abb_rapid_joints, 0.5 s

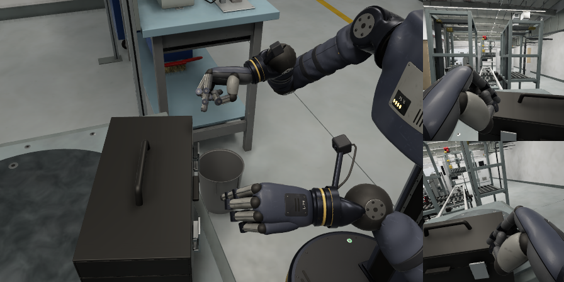R joints 25 37 -21 138 8 -79 92, 540 -183 228, 65 50 -58, 73 -60 31, 0, tips 21 44 80, 17 48 125, 6 44 74, -10 40 66, -22 38 60. L joints 36 42 -33 124 11 -47 81, 596 117 255, 61 -61 -51, -75 -24 -61, 0, tips 22 -44 80, 17 -48 124, 6 -44 74, -10 -40 66, -22 -38 60. Torso joints 688. Camera 758 515 754, -24 -72 -65, -95 32 0
T_ROB_R: MoveAbsJ [25.1,37.5,-20.7,138.2,7.7,-78.6,91.6], vmax, fine, tool0;
T_ROB_R: g_MoveTo 0.0;
T_ROB_R: Set_thumb [21.0,43.9,80.3];
T_ROB_R: Set_index [17.2,47.8,124.5];
T_ROB_R: Set_middle [6.1,43.9,74.2];
T_ROB_R: Set_ring [-10.0,40.1,66.4];
T_ROB_R: Set_little [-22.4,38.4,59.9];
T_ROB_L: MoveAbsJ [36.4,41.8,-33.5,124.0,10.9,-46.7,80.6], vmax, fine, tool0;
T_ROB_L: g_MoveTo 0.0;
T_ROB_L: Set_thumb [21.6,-44.2,80.3];
T_ROB_L: Set_index [17.4,-48.3,124.4];
T_ROB_L: Set_middle [6.0,-43.5,74.2];
T_ROB_L: Set_ring [-10.1,-40.2,66.4];
T_ROB_L: Set_little [-22.4,-38.5,59.9];
Set_torso [688.1];

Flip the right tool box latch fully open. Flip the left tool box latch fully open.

T_ROB_R: MoveAbsJ [28.0,28.9,-38.4,132.3,-19.7,-81.0,86.1], vmax, fine, tool0;
T_ROB_R: Set_thumb [21.5,44.0,80.3];
T_ROB_R: Set_index [17.0,47.7,124.7];
T_ROB_R: Set_middle [6.1,43.9,74.1];
T_ROB_R: Set_ring [-9.8,39.9,67.0];
T_ROB_R: Set_little [-22.4,38.4,59.8];
T_ROB_L: MoveAbsJ [38.9,40.3,-42.4,113.5,9.1,-33.5,69.9], vmax, fine, tool0;
T_ROB_L: Set_thumb [21.5,-44.1,80.3];
T_ROB_L: Set_index [17.5,-48.5,124.4];
T_ROB_L: Set_middle [6.0,-43.2,74.5];
T_ROB_L: Set_ring [-10.2,-40.2,66.3];
T_ROB_L: Set_little [-22.4,-38.5,59.8];
